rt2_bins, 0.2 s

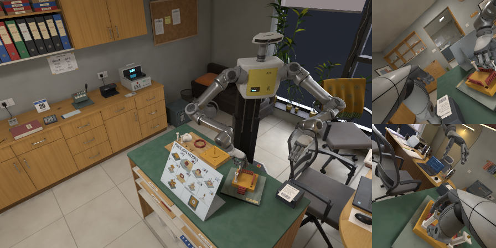R 596 -264 101, 3 7 -100, 46 88 8, 31, tips 16 31 133, 26 78 135, 6 78 133, -11 43 71. L 697 29 232, 28 -31 -91, -62 67 -42, 104, tips 9 10 133, 25 -112 135, 6 -113 135, -11 -113 131. Base. Camera 1665 -641 1183, -83 3 -56, 7 100 -5

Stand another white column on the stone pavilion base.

0 128 128 133 128 128 128 156 127 127 128 127 127 128 128 128 128 128 128 128 128 128 128 128 128 128 0 128 128 128 128 128 128 128 128 128 128 128 128 128 128 128
